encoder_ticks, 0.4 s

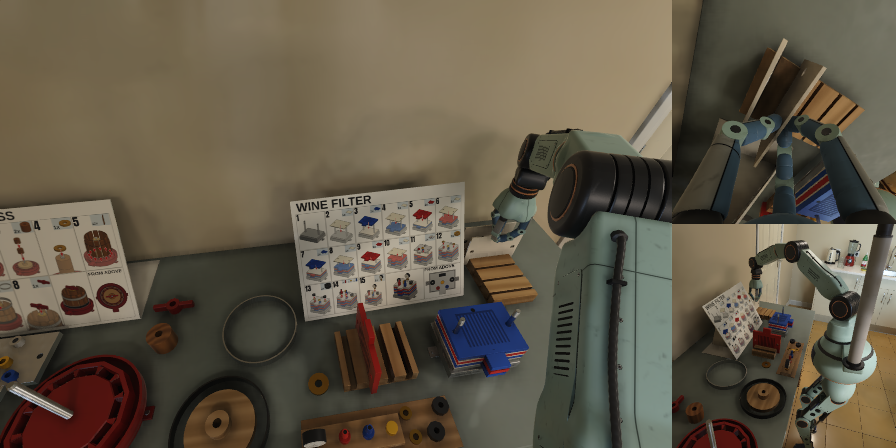R joints 30 50 62 3 63 149, 555 -321 963, 0 0 -100, -100 0 0, 1, tips 0 -11 146, 6 4 146, -6 4 145. Torso joints 304. Base. Head -9 44. Camera 52 197 1561, 71 -11 -69, -15 -99 0
2386,2617,2749,2083,2769,3743,1,0,-11,146,6,4,146,-6,4,145,304,0,0,2048,1947,2545

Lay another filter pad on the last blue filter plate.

2386,2612,2747,2082,2776,3743,18,0,11,134,-18,-10,126,17,-10,127,304,0,0,2048,1947,2545
